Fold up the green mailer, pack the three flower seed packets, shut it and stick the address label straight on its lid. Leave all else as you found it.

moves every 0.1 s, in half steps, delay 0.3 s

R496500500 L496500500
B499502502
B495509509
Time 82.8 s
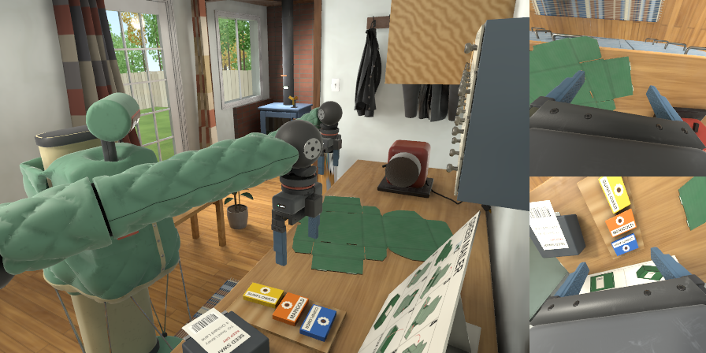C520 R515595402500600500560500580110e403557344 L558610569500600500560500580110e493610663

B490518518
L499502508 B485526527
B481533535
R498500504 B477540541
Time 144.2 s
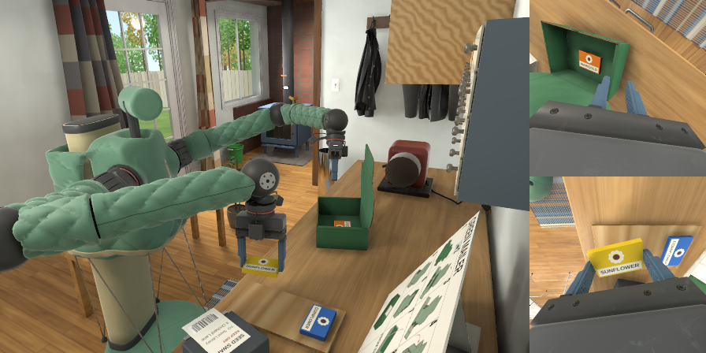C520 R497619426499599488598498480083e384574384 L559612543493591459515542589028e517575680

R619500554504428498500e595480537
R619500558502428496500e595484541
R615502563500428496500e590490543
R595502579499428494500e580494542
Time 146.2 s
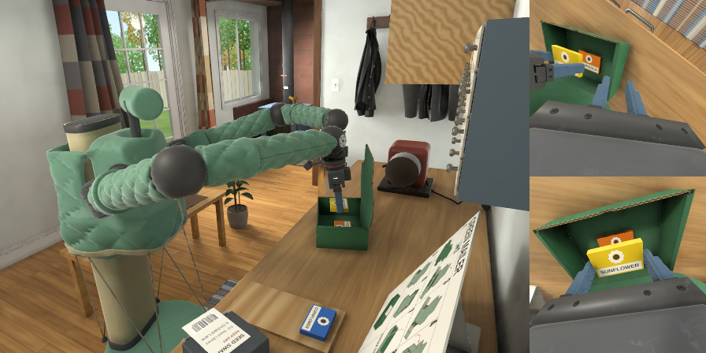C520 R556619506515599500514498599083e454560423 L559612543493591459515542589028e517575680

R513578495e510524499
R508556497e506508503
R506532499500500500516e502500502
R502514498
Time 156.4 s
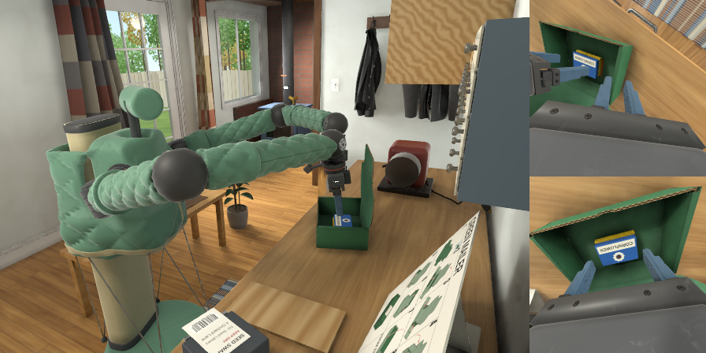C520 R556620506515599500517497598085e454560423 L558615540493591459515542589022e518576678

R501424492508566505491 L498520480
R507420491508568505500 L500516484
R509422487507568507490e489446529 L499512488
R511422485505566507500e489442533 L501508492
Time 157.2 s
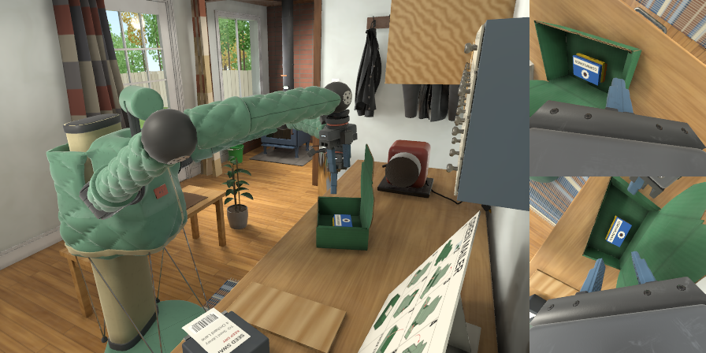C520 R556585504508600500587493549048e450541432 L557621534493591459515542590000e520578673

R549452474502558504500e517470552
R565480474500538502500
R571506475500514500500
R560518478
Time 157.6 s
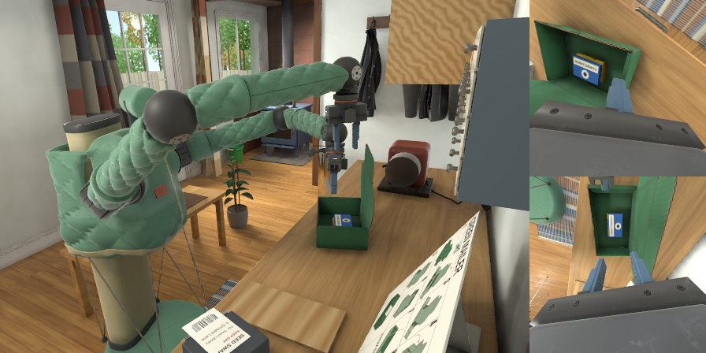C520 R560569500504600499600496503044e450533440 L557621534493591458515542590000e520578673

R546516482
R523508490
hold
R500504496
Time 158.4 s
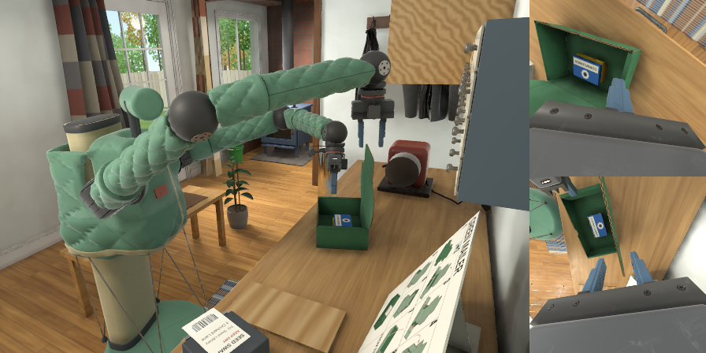C520 R575568495503600499599497486044e460535450 L557621534493591458515542590000e520578673

R504504496 L502504496
hold
hold
hold
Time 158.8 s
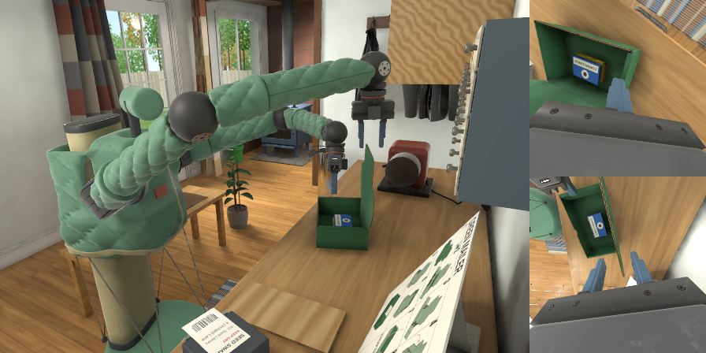C520 R575568495503600499599497486044e460535450 L557621534493591458515542590000e520578673

R500526496500500502491 L500518498
R500546496500500504482 L498532500
R502558496502502504500 L498536500
R502554496502502502464e499506490 L500526498
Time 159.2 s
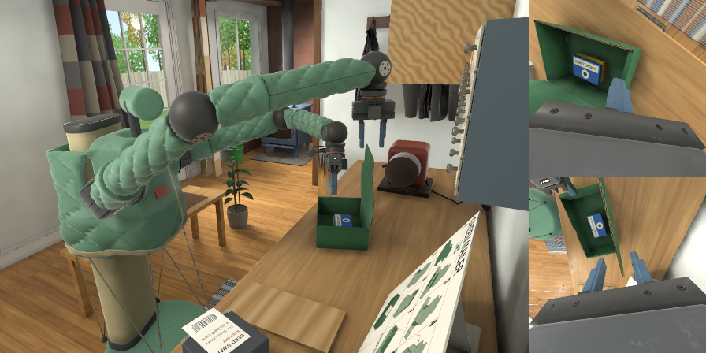C520 R576568495503600499599497486044e460535450 L557621533493591458515542590000e520578673

R502536496 L500526498
hold
L500526500504502502500
R504514498500500498500
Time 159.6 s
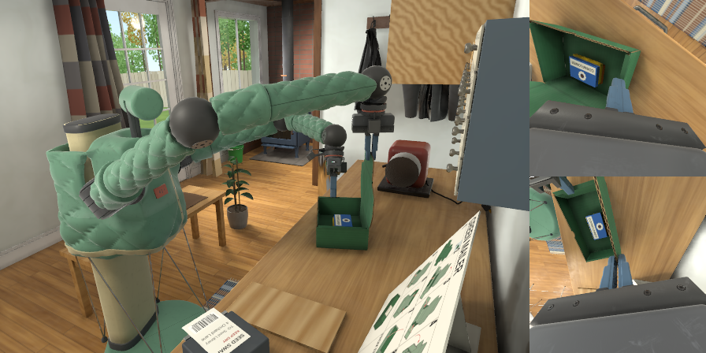C520 R575578494501600499599499485003e461539447 L556624534494590458515543589000e520580674

R496516500495500471500
R488518499490500441500
R484522498485500422500
R490524497485500422500
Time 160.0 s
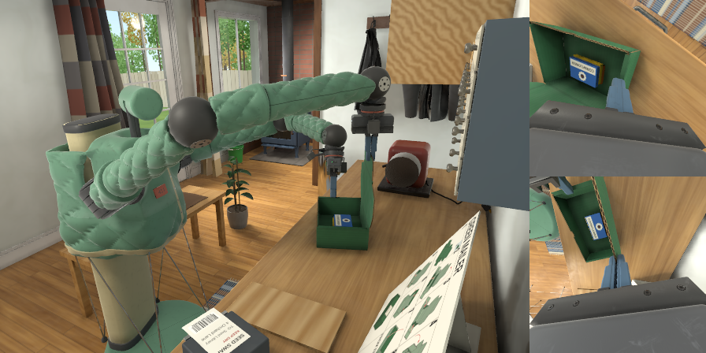C520 R575578494504600499599496485002e461538447 L556624534493590458515543589000e520580674

R496526498487498426500e415474446
R500528498489498431500e427466469 L500526500
R502528498490498439500e447472483
R502528498491500445500
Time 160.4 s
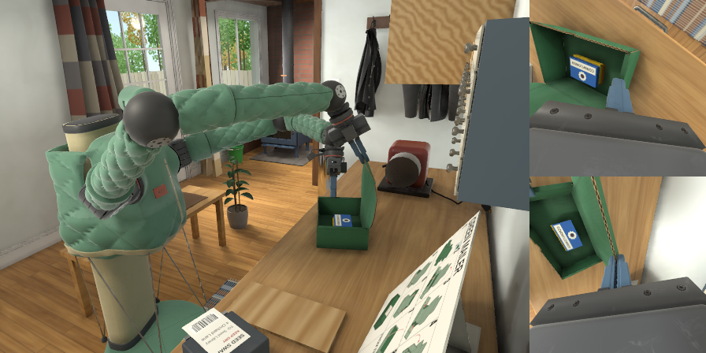C520 R572580495554583490582445487002e442533431 L556624534493590457515543589000e520581674

R504526496491500449500
R508528497491500449500
R511528495491500449500
R508526497491500451510
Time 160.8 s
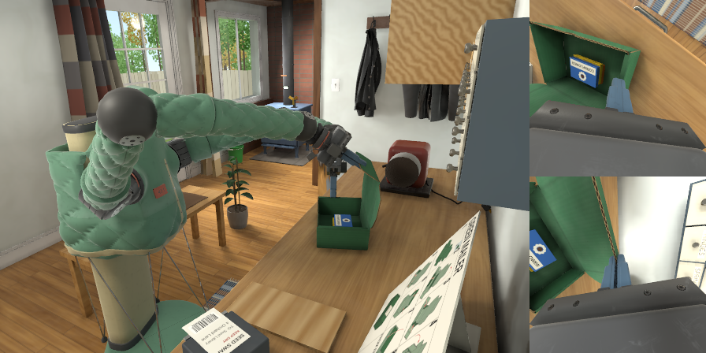C520 R572583495585550485550414493002e432530425 L556624534494590457515543589000e520581674

R504518496495498471500e510534483
hold
hold
R502510498500500502509
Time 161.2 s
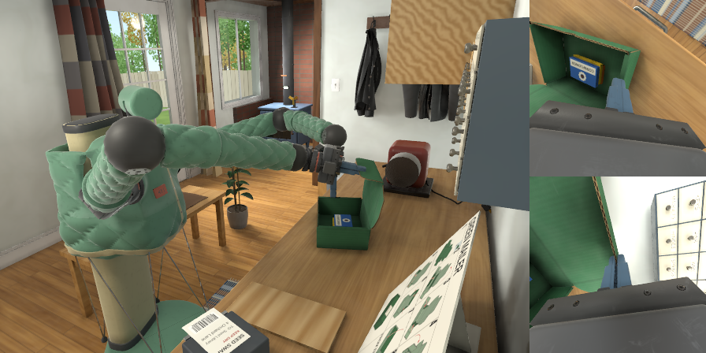C520 R572587495597515483515401499010e436544418 L556624534493590458515543589000e520581674

R502526498
R504546498500500500518
R516562496e518520502
R527564493e524520506
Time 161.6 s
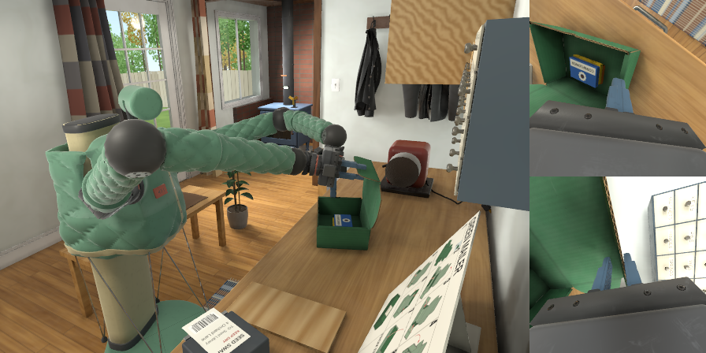C520 R572588495598514484514401499022e437545417 L556624534494590458515543589000e520580674

R533556491
R527542493
R502518496
R474498502
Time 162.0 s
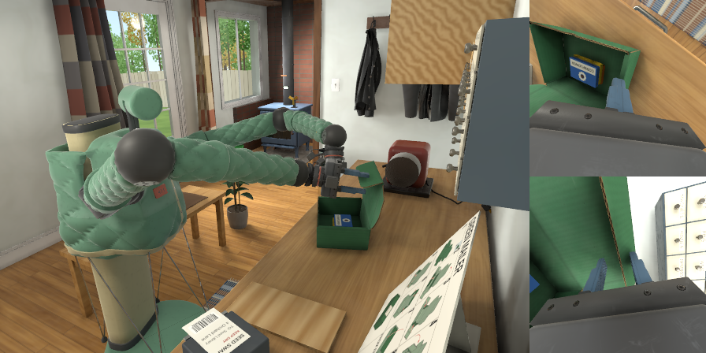C520 R575598495598514484514401499042e441550417 L556624534494590458515543589000e520580674

R445480507e459470488
R431472509e449464485 L500522500504498502500
R437472508e453466487 L500506504504494504500
R443472505500502502505 L501484510505484509510
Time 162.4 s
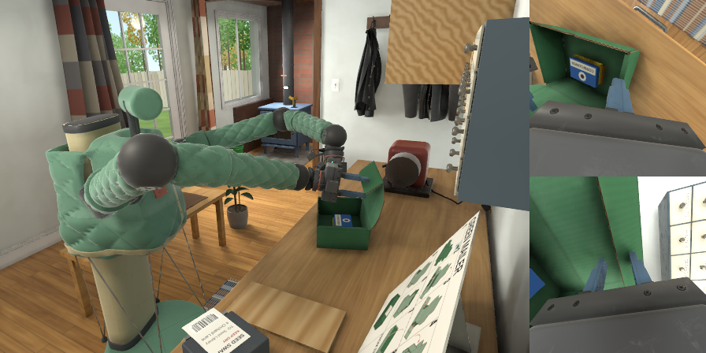C520 R573599495598514484514401499041e442552417 L556624534493590458515543589000e520580674

R435472510 L506450517504462518507e482452516
R425468503504498504500 L510422521506442525515e476434518
R443468466512492523500 L514416523506436527500e476436516
R475470427520486540500 L514430519506442525522e479448514
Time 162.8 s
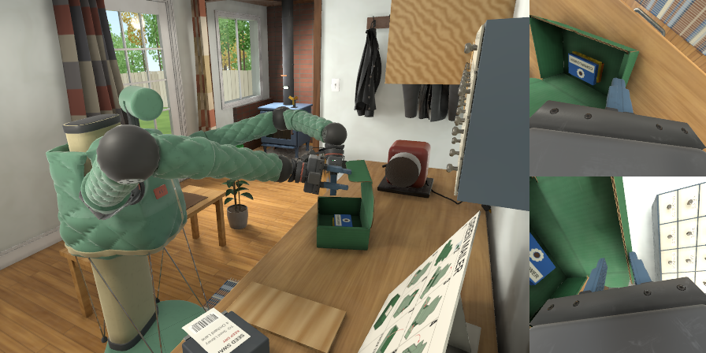C520 R560593497598515483515401499043e433547414 L557622535493591459506542591006e520579675

R492474417526482547500 L519440516504448522500e479454514
R497482429524484544500e416490472 L517452514502456518500e481460512
R497484443520486542497e448512473 L515462513502464516500
R499484446520488542496e467532469 L517462514502464516511
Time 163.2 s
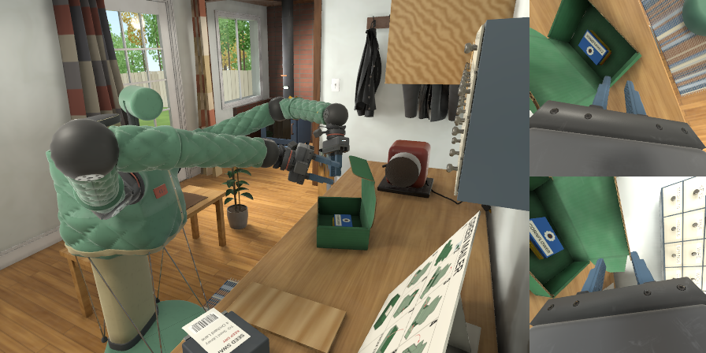C520 R550586489594534492533406492046e416542407 L559604540495591459460536584026e516568676

R508492440522488546500e495550469 L523460512502462516500
R522504438523486550500e526564476 L529458509502458516500
R530512439523486552500e547558488 L535462509502456518503
R547526444524486561500e579536516 L550480503502450520500
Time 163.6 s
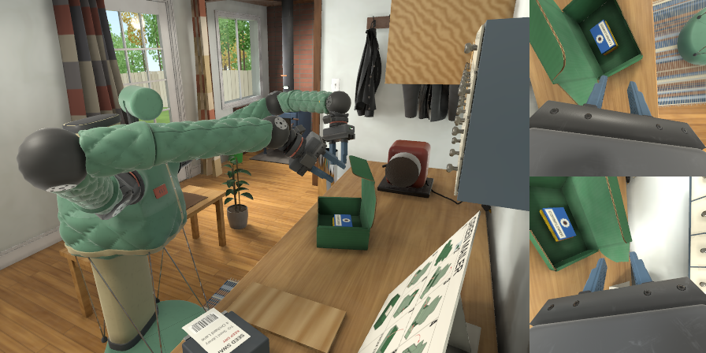C520 R549581477579560508561422483042e405545401 L562595544495591459434528570037e513561677

R566540458525484571500e616514547 L567502494502444524500
R571548473522484568500 L571516489502446522500
R560540480517488554500 L558520485502456518500
R538526485511494535500 L535514489501472510500
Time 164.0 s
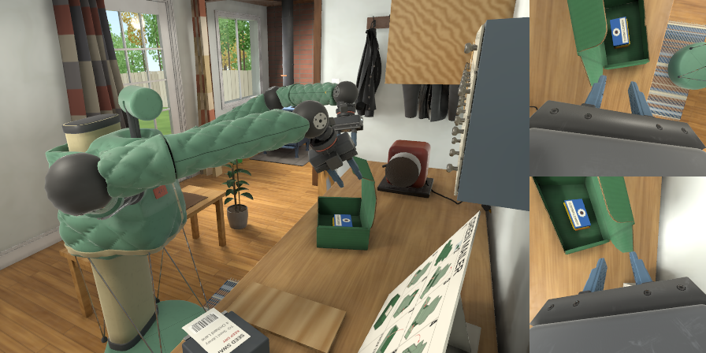C520 R557584465547584527588457480042e415556399 L571588545497591459411516543040e511556675

L513506493502488504500
R500504498
hold
hold
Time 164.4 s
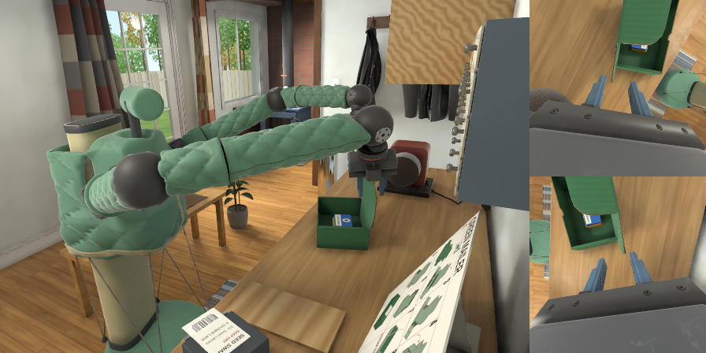C520 R568591461514591539598492484042e439559411 L581591543497591459402505517040e513555668

hold
hold
R505508494 L504506496
L504506496
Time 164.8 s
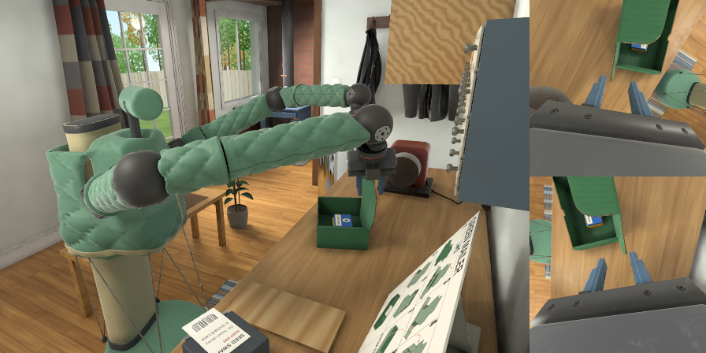C520 R567590462514591538598491484042e440559412 L581590544497591459402505517040e513555668

hold
hold
hold
R517536512501498508492 L507536485501498506494
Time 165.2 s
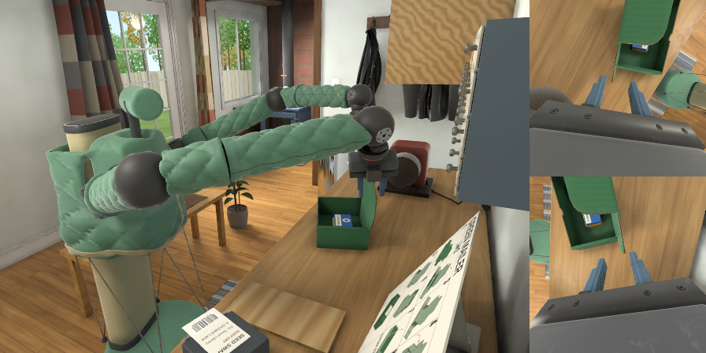C520 R568591461514591538598491484042e440559412 L581591543497591459402505517040e514555668

R530564525503496514482 L513564473501496512484
R534572527503496514500e544514526 L517570471503496514500e517522473
R523550514501498508464 L512548479501498510461e510510483
R507522507500500504500 L501520488
R500508502
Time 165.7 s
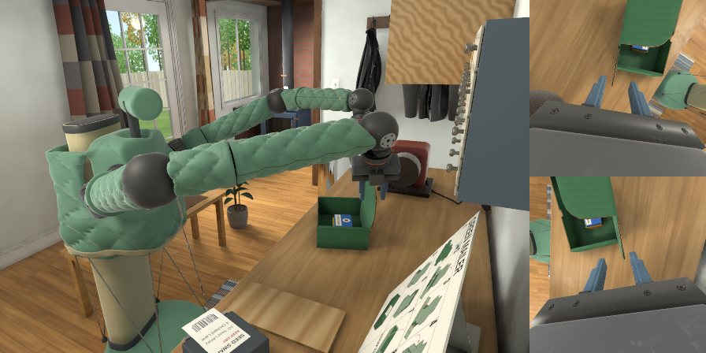C520 R570596464509591539599496485036e445562415 L582597541494591459401501516039e516558665

hold
R502508500500504498500 L500506496502496500500
R494510501499522494500 L492506495500476498500
R484510504497546492500 L480508494501454494500
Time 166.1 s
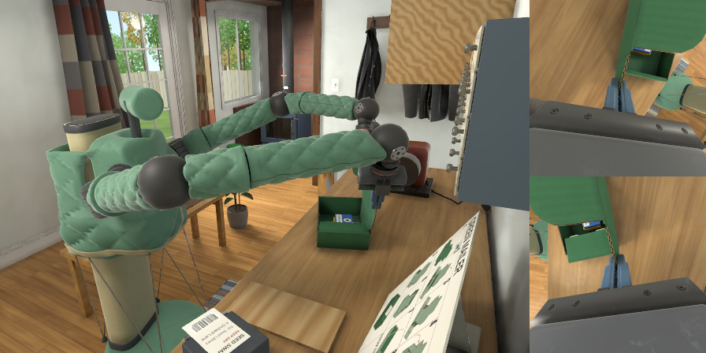C520 R572602466505592540599501486003e449563417 L583602539491591460401497515002e517560662

R475510510497568494500 L471508493500432496500
R475510514498582496500e426446475 L467508489502418500500e454416514
R478510518498588498500e436430492 L471508483502412502500e449398487
R480510520498588500500e451422509 L474508477502412502500e449394463
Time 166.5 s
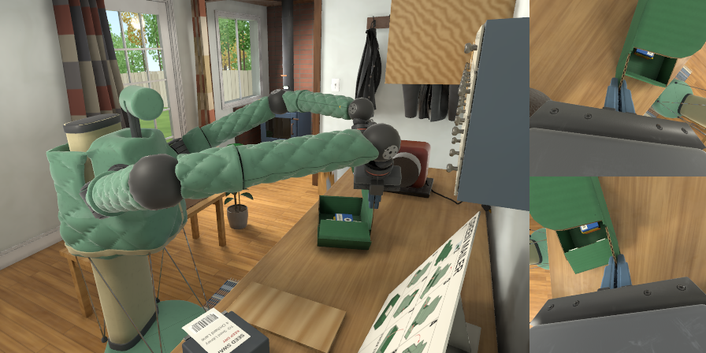C520 R571602467513592538595499470002e444561414 L582602539500591459400500498002e515556666

R484510525498590500500e463414527 L476508474502412502500e447392441
R489510527498590500500e478406546 L479508470502412502500e447396421
R489510527498586498500e488404561 L479508468500414500500e444402408
R488516525497578488500 L477514470495424491500e436406408
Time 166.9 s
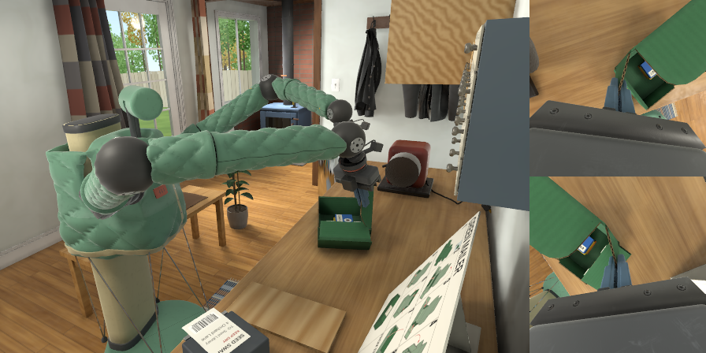C520 R565602470533591524562498421003e432550411 L576602537525591466419500442002e506538665

R482520524498568478500 L474518473492434479500e430410411
R474528516495544467500e466454517 L469526485491458467500e443434444
R469536507492520457500e456492478 L468534495492482457500e465464485
R470540501490504455500 L472540501492498453500e485488509
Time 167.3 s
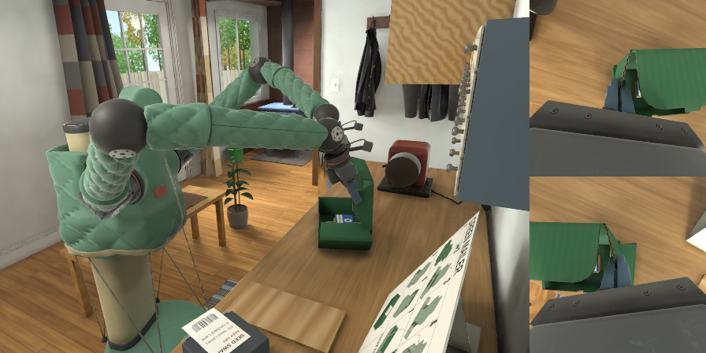C520 R563603476545589500505498400003e429533421 L571603532543589485467500406002e495518646

R474542502490500455500e465520463 L474542502492500455500e490490497
R476546502490500457500e477560442 L476544504492500455500e490490479
R476556500490500459500e491594429 L476556502494500457500e514514481
R482566498490500455500e500604436 L480566500494500455500e554556499
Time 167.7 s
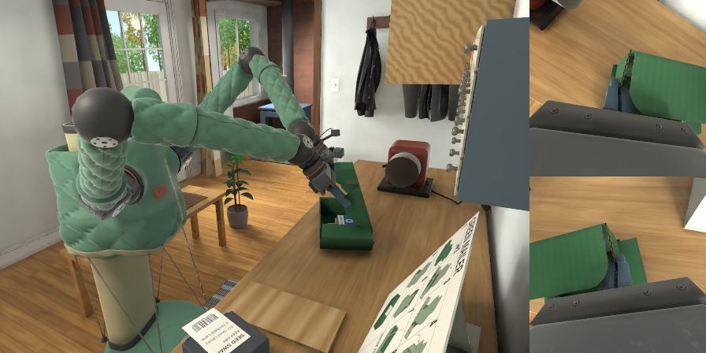C520 R557607479568572488484498401003e422529420 L565607531569572490485500401002e488510638

R488564497490500457500e507592450 L486566499492500457500e573580511
R494546499493500473500e503554472 L490552499494502473500e551560513
Re497520488 L496534500e519524512
R500510500500500498500
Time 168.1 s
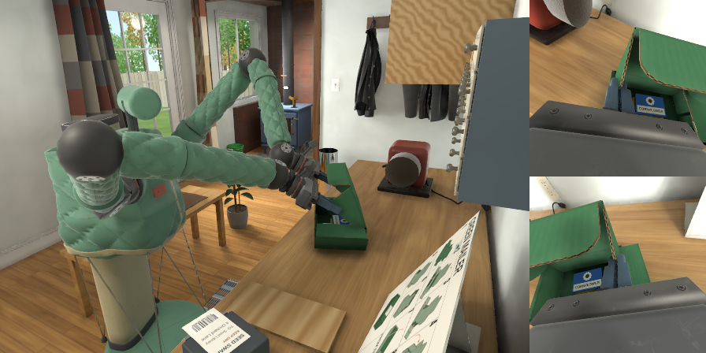C520 R551613480588545485484499401003e420546407 L560612532589543487486501401002e492514634

hold
hold
hold
hold
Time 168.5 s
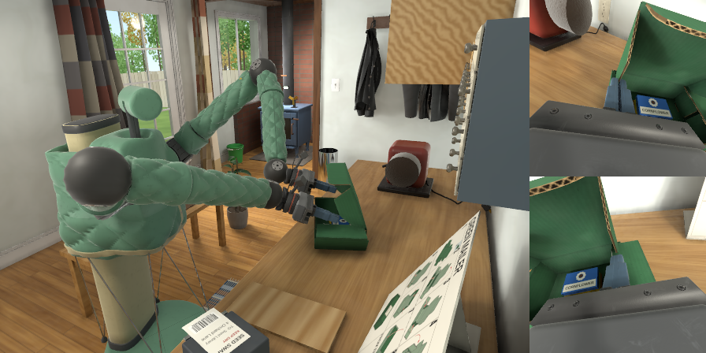C520 R550618480593533484484498401000e422554403 L558616532594529485485500401002e499522635

L502504498500500500500
hold
hold
hold
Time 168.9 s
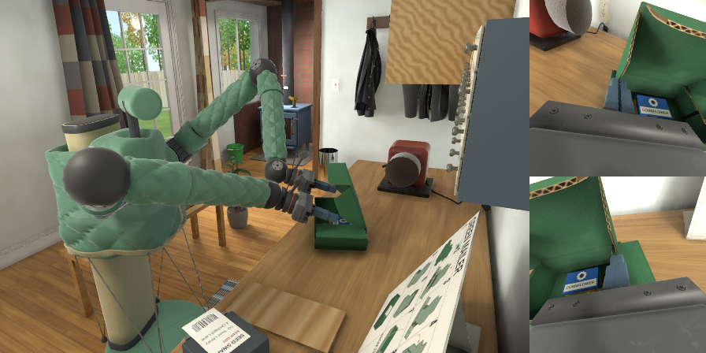C520 R550618480593533484484498401000e422555403 L558616532594529485485500401002e499522635

hold
R485520491505496515500e468520475
R472534481509492529500e448538459
R472540481511494533500e455538464
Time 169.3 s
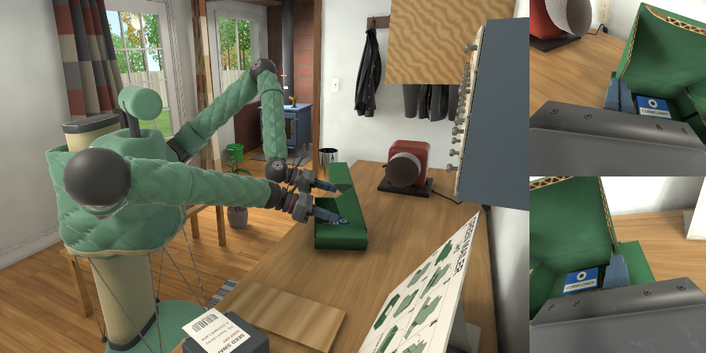C520 R550618480593533484484498401000e422554403 L559615532595529485485500401002e499522636

R485536491507496529500e480522482 L500508496502500502522
R494530497502498520500e493510491 L500504498e499498512
L498502498501500506532e505510529
L490508501504498524500e514528560
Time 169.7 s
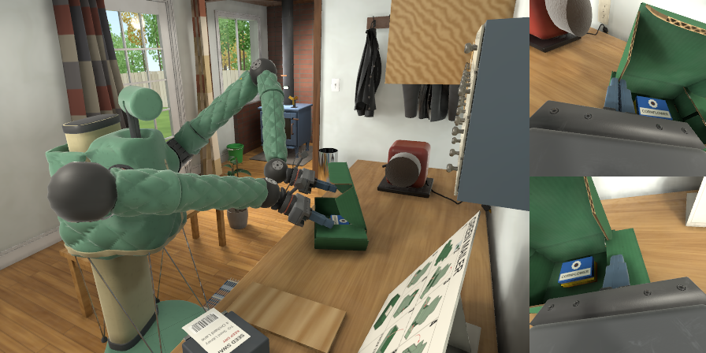C520 R546622478588547489487500401000e416560398 L559615532595529485485500401002e499522636

R506528499502500504500 L485516507506496545506e508518567
L483518506506496545500
L486512501505498533500
R502528496 L492510499504498518500
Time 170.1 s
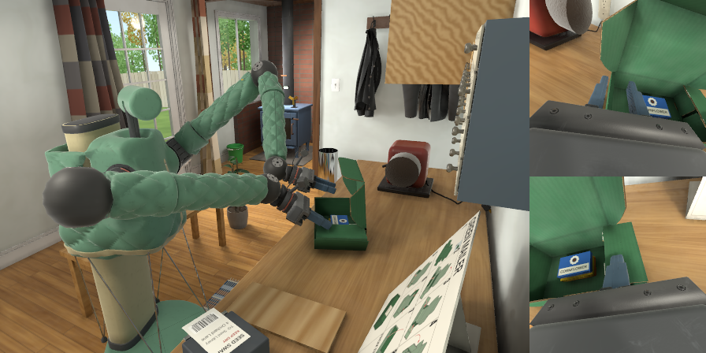C520 R544622477584553489488500401000e415562397 L557615532592536486485500401034e501526641

L500506498501500508500
hold
hold
hold
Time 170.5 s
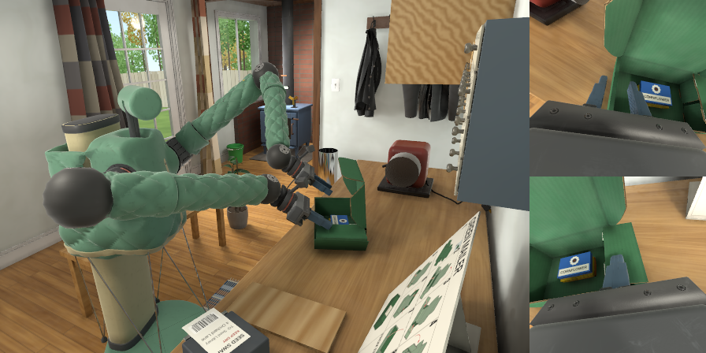C520 R544622477585552489488500401000e415562396 L554618533581557490487500401037e502527647

hold
L502502498
L500502500
L500502500
hold
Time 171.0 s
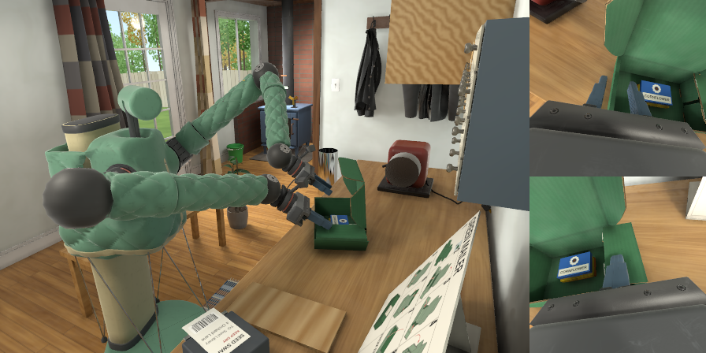C520 R544622477585552490488500401000e415562396 L554617533581558490487500401037e502527647

hold
hold
R502518498471472513510e485466509 L506516497501500506500
R500506498440444518515e470434517 L512530497503500512496
R498496498428430517500e462416524 L516544498502498516500
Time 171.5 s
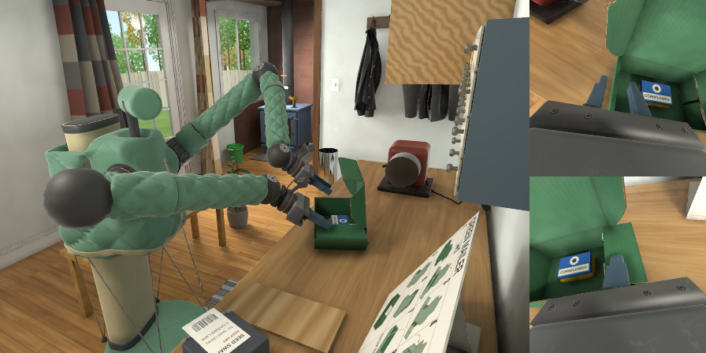C520 R544622477585552490488500401000e415562396 L554617534581558489487500401037e502527648

R496490498430428513508 L520552496502498520494
R495484493435432510500e459410532 L519554494502500522500e514518499
R495486489443440505500e462412537 L518548496502500522500e512516501
R495484487447444503508e465424535 L516544498502500520500e512516501
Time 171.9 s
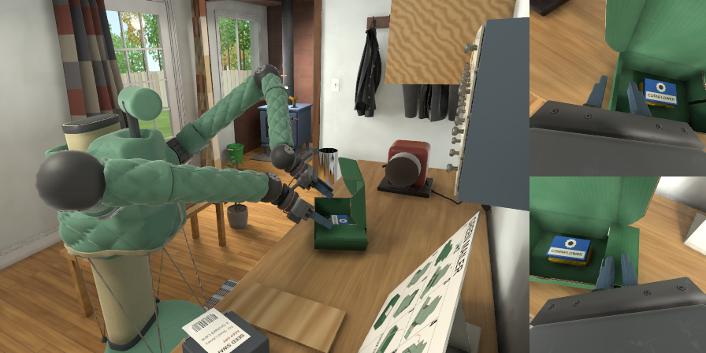C520 R544621477582557498519468407015e412552400 L556622534577564491488500401037e503530648

R495490485452446501500e467460513 L514538497502500516500
R498496484454448500500e469492493 L510528497503500510500
R498500480458450498500e469510483 L509522495501500508500
R502502482458448496507e475514484 L507520495501500506475
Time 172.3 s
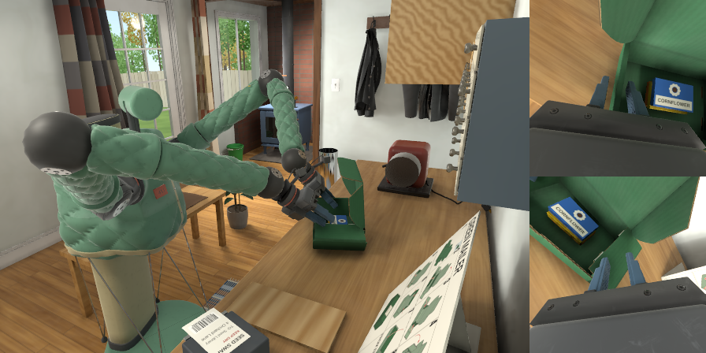C520 R543617476578562509556437446030e406536406 L559632533566575492488500401031e507535647

R507508489461448492500e483514486 L504516498
R511514491461448490500e490524481 L504516498500500500500
R513518491461448490507e493556465 L504520498
R515518489461446488500e491590447 L504522498
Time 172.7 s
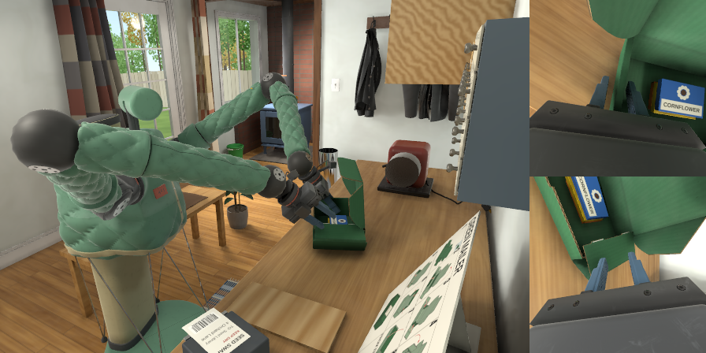C520 R542616473574564517566426491037e402537405 L561636533561579493488500401030e509538646

R515518487459444486500e490612441 L504526498500500498496
R513516487459444484507e491606449 L504528498
R513516489460442482500 L504532500
R513518489460440480500 L504536500
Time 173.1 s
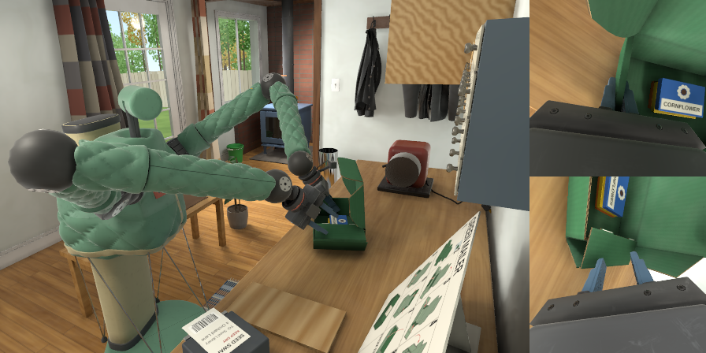C520 R544618472571565527555425537044e402548398 L561636533560580492488500401009e510538646

R515518489462440478507 L504538500
R515518489462440474500
R517518488462438472500
R522518504469454483500e512524497 L506536499500500496500
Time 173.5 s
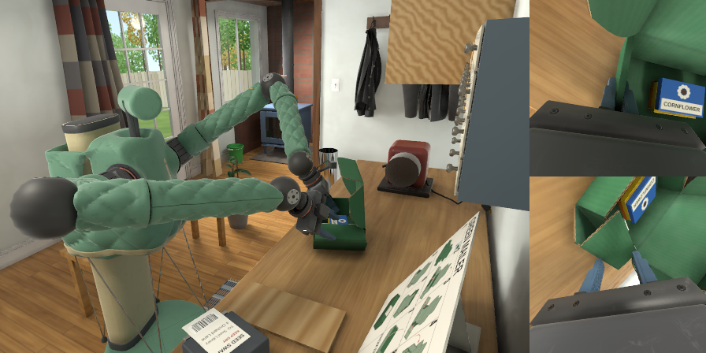C520 R546620470566566536522437574051e403565391 L561636533560580492488500401010e510539646

R532518527480478496492e535482517
R540512546490500503500e547454531 L506534501
R542510546491508505487e547446535
R542520540482516504500
